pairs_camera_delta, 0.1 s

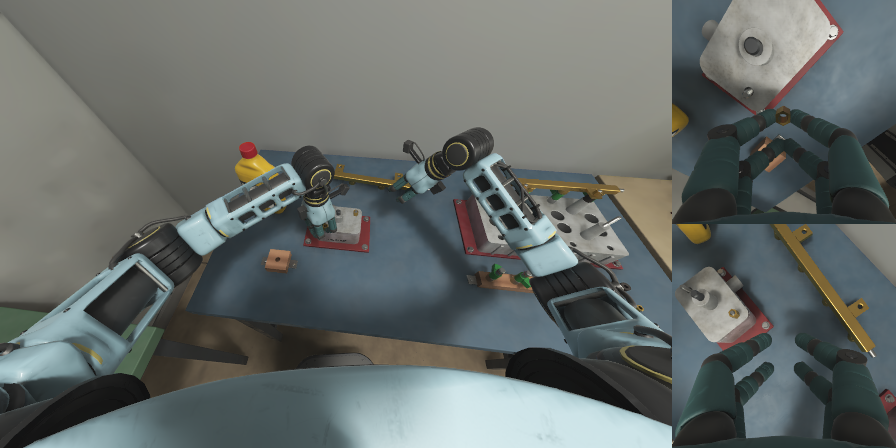R 183 -97 635, -32 21 92, 72 -58 38, 23, tips 19 -20 131, 19 19 131, -19 19 131, -19 -19 131. L -44 15 623, 0 56 83, 57 68 -46, 9, tips 19 12 130, 19 -14 131, -19 -6 130, -19 6 130. Base. Head -3 56. Camera 648, 0 -56 -83

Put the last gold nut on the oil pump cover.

R: position x=+0 y=+0 z=+0 grip=-1 thumb thumb_x=+0 thumb_y=+0 thumb_z=+0 index index_x=+0 index_y=-1 index_z=-1 middle middle_x=+0 middle_y=+0 middle_z=+0 ring ring_x=+0 ring_y=+0 ring_z=+0 | L: position x=-11 y=-28 z=+26 rotation rx=+0.4 ry=-4.1 rz=-6.0 grip=-9 thumb thumb_x=+0 thumb_y=-10 thumb_z=-4 index index_x=+0 index_y=+15 index_z=-7 middle middle_x=+0 middle_y=+13 middle_z=-7 ring ring_x=+0 ring_y=-13 ring_z=-7 | base forward=+0 left=+0 turn_left=+0.0
